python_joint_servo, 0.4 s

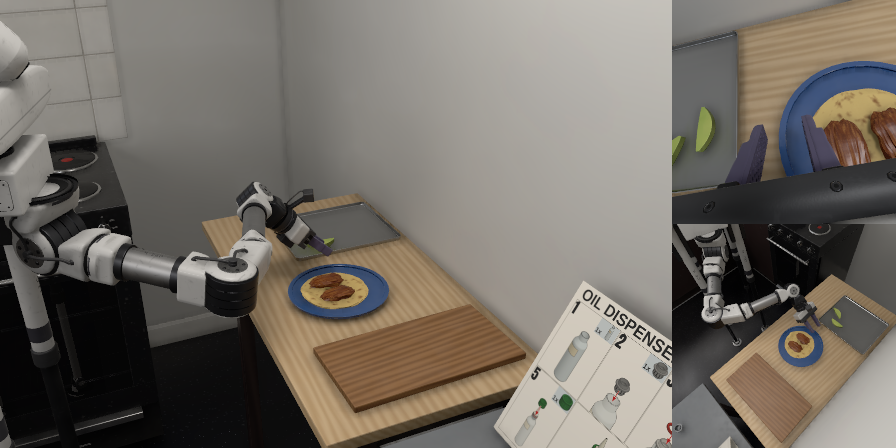R joints 27 83 -92 116 -142 77 75, 766 279 77, 68 23 -69, 32 -95 0, 38. Torso joints 655. Base. Camera 659 -1193 863, 9 89 -44, 99 -10 -2
arm.servo_j([0.476, 1.442, -1.607, 2.030, -2.471, 1.342, 1.313])
arm.gripper.move(0.038)
torso.move(0.655)
base.move(0.000, 0.000, 0.000)

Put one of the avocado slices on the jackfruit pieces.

arm.servo_j([0.190, 1.424, -1.606, 1.846, -2.513, 1.435, 1.426])
